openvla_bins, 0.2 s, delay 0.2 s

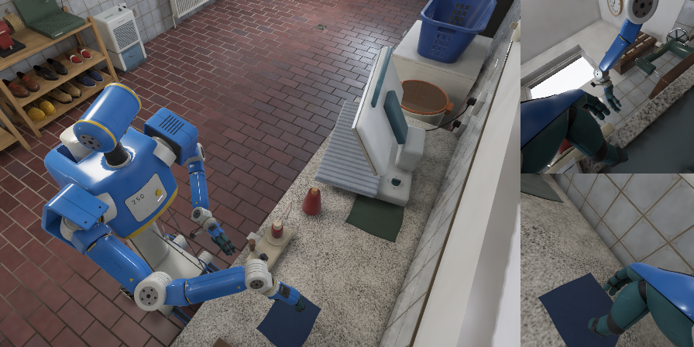R 93 444 1128, 1 63 77, 95 23 -21, 57, tips 15 11 124, 21 82 126, 4 83 125. L -131 327 1354, 58 81 -7, -29 29 91, 68, tips 15 -5 124, 21 -88 126, 4 -88 125. Base. Camera 1256, -1 -63 -77

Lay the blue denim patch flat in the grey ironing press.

137 149 136 128 128 128 151 128 128 128 128 128 128 128 128 128 128 128 128 128 128 128 181 128 128 128 128 128 128 128 128 128 128 128 128
